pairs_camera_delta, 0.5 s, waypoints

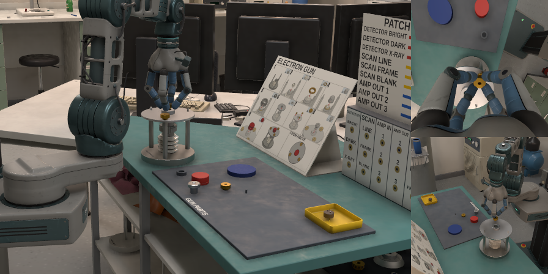R -106 -95 1828, -2 96 28, -98 -7 18, 20, tips 0 -20 156, 20 0 156, 0 19 156, -19 0 156. Base. Camera 625, 2 -96 -29

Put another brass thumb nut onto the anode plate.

position x=-52 y=-28 z=+91 rotation rx=+1.4 ry=-48.3 rz=-14.4 grip=-14 thumb thumb_x=+0 thumb_y=+8 thumb_z=-4 index index_x=-14 index_y=+0 index_z=-8 middle middle_x=+0 middle_y=-15 middle_z=-8 ring ring_x=+14 ring_y=+0 ring_z=-8 | base forward=+0 left=+0 turn_left=+0.0
